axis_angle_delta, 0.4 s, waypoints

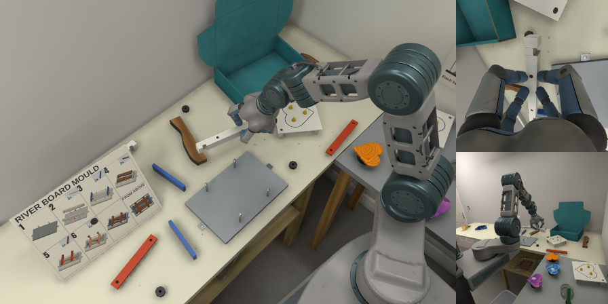R 598 -45 117, 40 4 -91, -53 83 -20, 28, tips 0 -23 155, 24 0 156, 0 23 155, -21 0 154. Base. Camera 67 436 1049, 44 -34 -83, -62 -78 -1

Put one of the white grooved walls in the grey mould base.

position: -4.0 9.4 -1.3; rotation: 0.09 0.35 0.93 17.4; gripper: 1.3; thumb: 0.1 2.4 -1.3; index: -4.3 -0.4 -3.4; middle: 0.3 -3.5 -2.5; ring: 2.6 -0.5 -1.4
base: 0.0 0.0 0.1
